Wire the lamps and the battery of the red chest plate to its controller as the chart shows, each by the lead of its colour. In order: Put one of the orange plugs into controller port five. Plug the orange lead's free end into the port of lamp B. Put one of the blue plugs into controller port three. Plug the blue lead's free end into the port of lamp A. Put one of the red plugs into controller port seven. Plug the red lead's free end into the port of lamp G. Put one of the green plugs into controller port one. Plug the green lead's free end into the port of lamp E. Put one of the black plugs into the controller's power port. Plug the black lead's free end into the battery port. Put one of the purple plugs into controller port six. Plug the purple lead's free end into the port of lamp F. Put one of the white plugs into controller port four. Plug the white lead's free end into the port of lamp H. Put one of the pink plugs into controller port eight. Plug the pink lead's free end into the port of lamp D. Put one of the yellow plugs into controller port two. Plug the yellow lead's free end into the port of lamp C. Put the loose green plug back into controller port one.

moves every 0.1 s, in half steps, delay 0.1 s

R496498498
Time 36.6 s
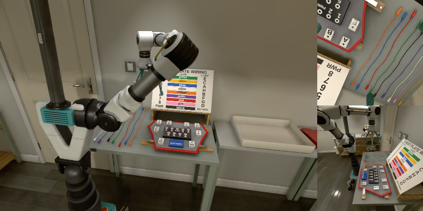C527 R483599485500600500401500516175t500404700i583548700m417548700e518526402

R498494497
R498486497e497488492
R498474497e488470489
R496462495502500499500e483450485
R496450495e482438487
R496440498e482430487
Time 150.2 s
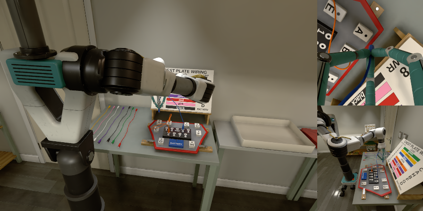C527 R504640510508599512500488599002t500494700i506505701m494504700e545570422

R499552496503500495500
R498530497
R496514495502500499500
R498502497
hold
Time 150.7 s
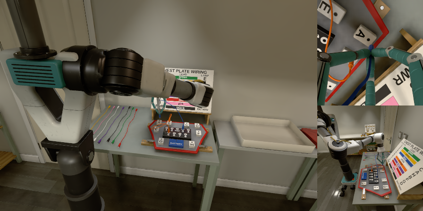C527 R504647509510599513499487599002t500494700i506505701m494504700e544573421

hold
R497500500496500501500
R496504501488500502500
R494508502483500504500
R495512504478502505500
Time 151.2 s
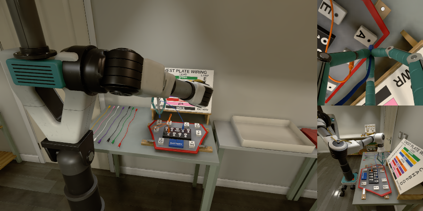C527 R504648509509599509499491600002t500494700i506505701m494504700e543573423

R497514502480502503500
R500514503
R501512502493500501500
R503512500497500502500
R502512499499500506500
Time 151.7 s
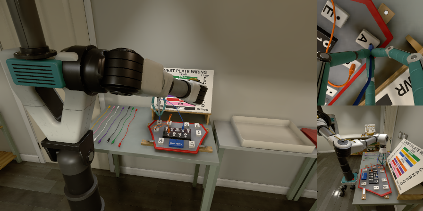C527 R504651509507600499500501600002t500494700i507505701m494504700e539573427

R500512497502500509500
R500512497500500510500
R502512496502500509500t500498500i499496499m501497499
R500512497501500507500t500497500i499495498
Rt500497500i499494498m501496498
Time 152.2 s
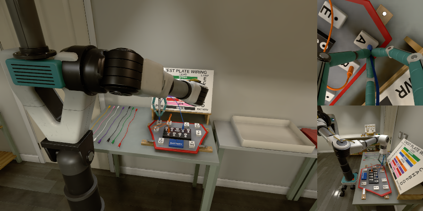C527 R504652510501600500500500600003t500492700i508503700m493503700e540574425

Ri497496498m502497498
Rt500503499i495498498m504499498
Rt500504500i493501499m505501500
hold
R498500497
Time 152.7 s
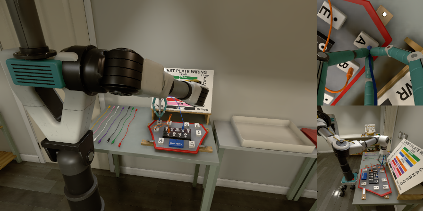C527 R504653510500600500500500600003t500492700i507504700m493503700e540574425

hold
hold
R499504496
hold
R499508496
R499510496
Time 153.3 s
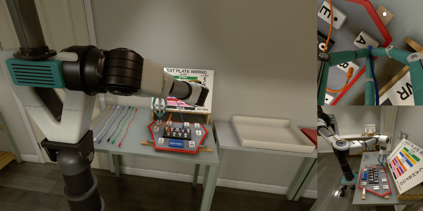C527 R504653510500600500500500600003t500493700i507504700m493504700e540574425

R498514494t500502499m503499499
R496516495m504499498
R496516495t500503498i495498499
R496518495i496498499m506498498
R498520494
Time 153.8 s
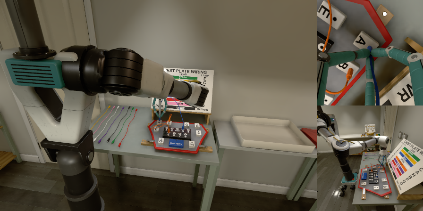C527 R504654510500600501500499600003t500494699i506505700m492504700e540575425

R498520491t500503500m505498499
R498520491
hold
R499516493t500499501
R499514496t500498502
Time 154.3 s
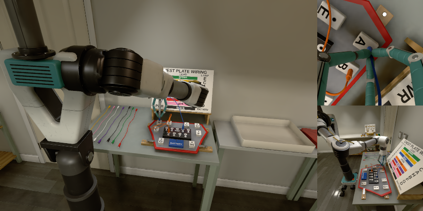C527 R504654510500600501500499600003t500494699i507505700m492505700e540575424

R499510496
R499508496t500499501m503499499
R499508496i497499499
hold
hold
R498510494
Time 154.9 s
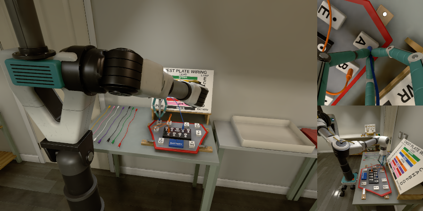C527 R504654510500600501500499600004t500493700i507505699m492505700e540575425

R497510492
R498512491
R498514491
R498516491
R498518494
R498520494
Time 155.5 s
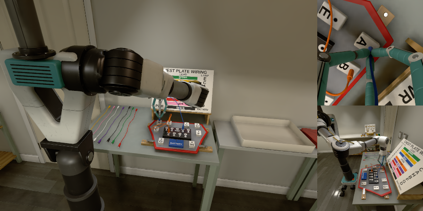C527 R504655509500600501500499600004t500493700i507505699m492504699e540575424

R499516496
R498518494
R498520494
Ri498499500
Rm502499500
hold
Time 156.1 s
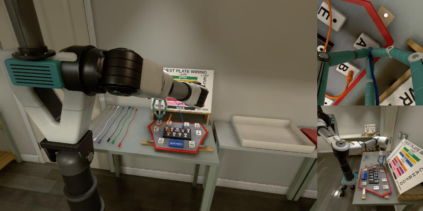C527 R504655509500600501500499600004t500493700i507505699m492504699e540576424

R499520493
hold
R502520493
hold
R502520496
R499520496
R498518494
R498516494e502500499
R499514496
R499510496
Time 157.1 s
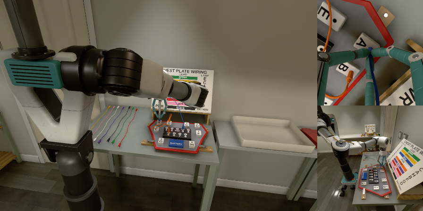C527 R504655509500600501500499600004t500492700i507504699m492504699e540575424

R499508496
R499508496
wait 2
R499508496i499500500m501500500
R499506496i499500500m501500500
R499498496t500499500i501501500m499501500
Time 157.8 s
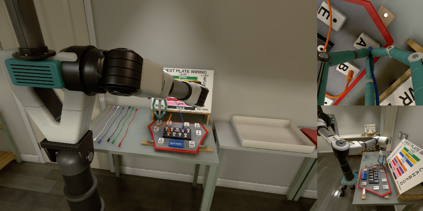C527 R504655509500600501500499600004t500492700i507505699m492504699e540575424

R499482496t500498500i502501500m498501500
R498450497t500497500i502501500m497501500
R496412495t500496500i502501500m497501500
R486382488500498500500t500491500i507504500m493504500
R475372479500492500500t500487499i511506500m489507500
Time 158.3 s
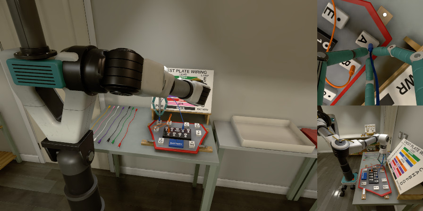C527 R504645509500600501500499600014t500487700i511507699m488506699e542571424

R455390459499476498500t500484499i515508500m486509500e520458502
R437418443499452498500t500487500i512507500m489507500
R421452430497424500500i507504500
R413478423497402500500
R411496420496388501500
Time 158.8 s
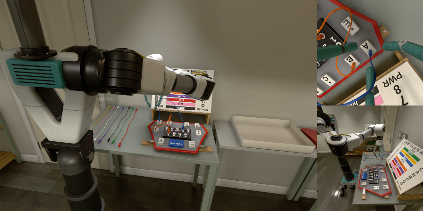C527 R492629499500600500466500594050t500469700i527516700m473516700e545566424

R407506418496382501500
R404524415496388501500
R400542413498396501500m502500500
R396562411498406501500m506502499
R392578410500412503500m510505499
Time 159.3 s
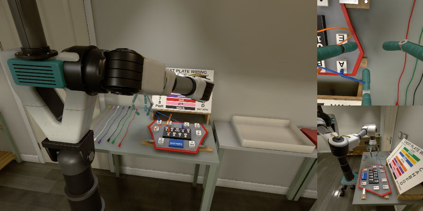C527 R474636482500600498411501546051t500469700i527516700m471515700e543569424

R395594407498418501500m503501500e473546501
R396602409500422503500m500499500
R399604409500426503500m499500500
R402600412500428503500m499500500
R416586424500438503500
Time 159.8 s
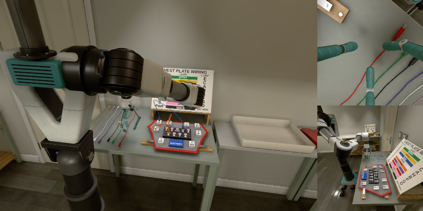C527 R454655465500600498400500494050t500469700i527516700m473516700e536580426

R431566440500450503500
R459540461498470501500
R477520477
R491506492500494500500
hold
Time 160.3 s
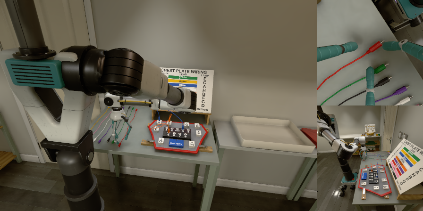C527 R446664457500600497404499472050t500469700i527516700m473516700e531585426

hold
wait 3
R499500498
hold
hold
Rt500501500i503501500m501499500
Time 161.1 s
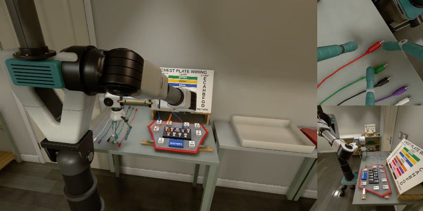C527 R446664457500600497404499471050t500469700i527516700m473516700e531585426

hold
Ri503502500
Ri502502500
Rt500501500i502502500m501500500
Ri503502500
hold
Rt500501500i503501500m501499500
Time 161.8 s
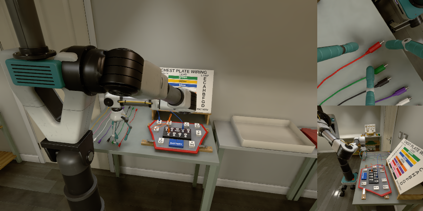C527 R446664457500600497404499471052t500471700i533519699m475515699e531585426

Ri503501500
Ri503501500
Rt500501500i502502500
Ri502502500m501500500
Ri502502500
Rt500501500i502501500
R497500500t500503501i502501500m503498501
R498510507500494500500
R497520515500486500500t500503501m503498501
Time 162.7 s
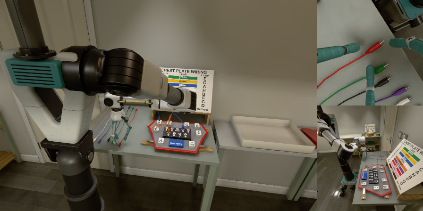C527 R446665457500600497404499471051t500474701i538522699m478513700e530585426

R498526520498482501500t500504501m503498501
R495528519500482503500t500504500m504498501
R497524512t500505500m504497500
R497518505501492502500t500506499m505497499
R498512501t500506499m505497499
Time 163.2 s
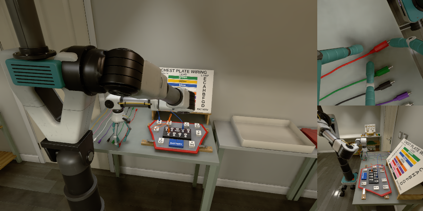C527 R445670460499600497408498462042t500481701i538522699m484509701e529585427

Rt500506499m505497499
Rt500505500m505497500
Rt500505500i500499501m505497500
Rt500505500i499498501m505497500
R497500500499500498500t500505499m504498499
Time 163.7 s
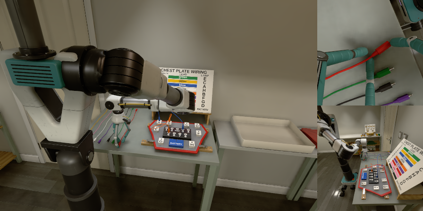C527 R445671461499600497408498461031t500490700i540523700m492505700e529586427

R498498501490500500500i497497499
R499494506480500501500
R500490510470500504500i497498499
R499486511461500506500i499501500
R499482511454500506500i501502500
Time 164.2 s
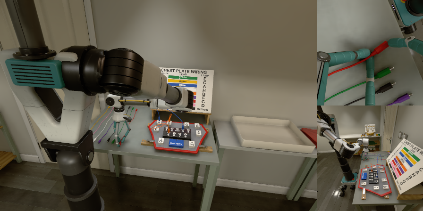C527 R446670461498599483408491461025t500493699i537520699m494504699e527584430

R497478512451500506500
R499478511451500506500i502501500
R497480510454500506500
R497484505467500503500m501499500
R496490501481500502500
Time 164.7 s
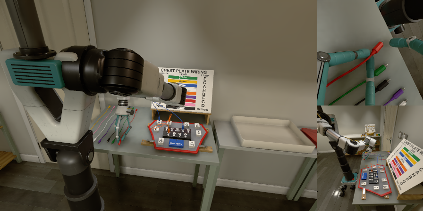C527 R446666461494588453409476467026t500493699i538522699m494504700e518582437

hold
hold
hold
R499498498
Ri494497500
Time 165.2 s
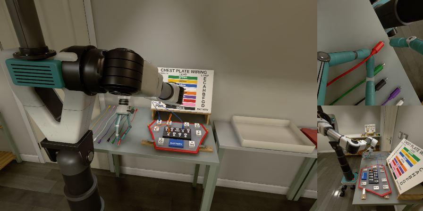C527 R445665461494587451409475468026t500493700i538522699m494504700e517582438

Ri497498502
Ri497498502
Ri497498502
Ri496498501
Ri495497501
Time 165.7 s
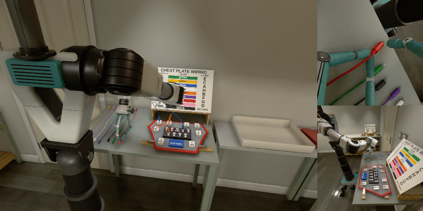C527 R445665461494587451409475467021t500493700i533519702m494504700e517582438

Ri495497500
Ri494497500
Ri494497500
Ri494497500
Ri494497500
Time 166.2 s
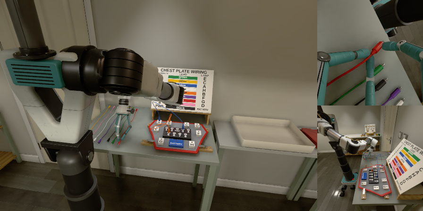C527 R446665461494587451409475467015t500493700i524514702m494504700e517582438

Ri494496500
Ri494496500
Ri494496499
Ri494496499
Rt500501500i494496499
